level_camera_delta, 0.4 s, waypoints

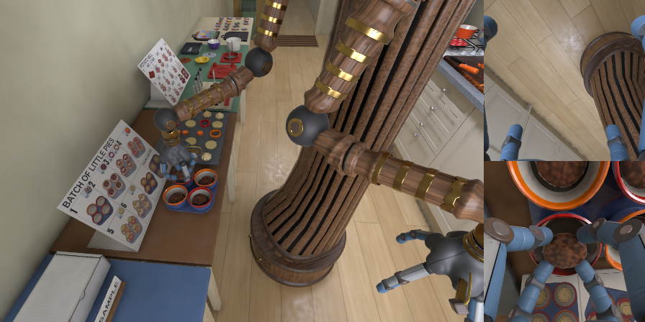R -269 781 687, 0 100 0, -82 0 -57, 49, tips 0 -34 178, 35 0 178, 0 35 178, -34 0 178. L 431 618 192, 0 100 0, -100 0 -10, 195, tips 0 110 179, 110 0 179, 0 -110 179, -110 0 179. Base. Camera 841, -1 72 70, 100 1 0

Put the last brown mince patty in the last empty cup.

R500496500500500500502t500499500i501500500m500501500r498500500 L500500500500500500500 B500500500
